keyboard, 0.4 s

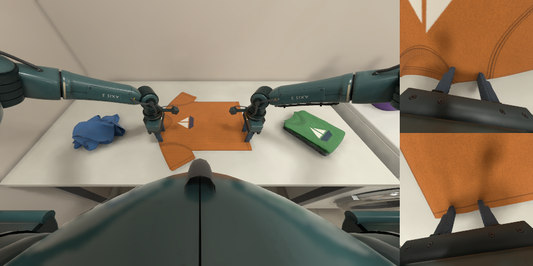R 213 492 375, 0 100 0, 0 0 100, 49. L -178 491 376, 0 100 1, 0 1 -100, 49. Base. Head 0 52. Camera 1306, 0 79 62, 100 0 0

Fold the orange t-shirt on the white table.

R> r1 x6 L> f3 x6
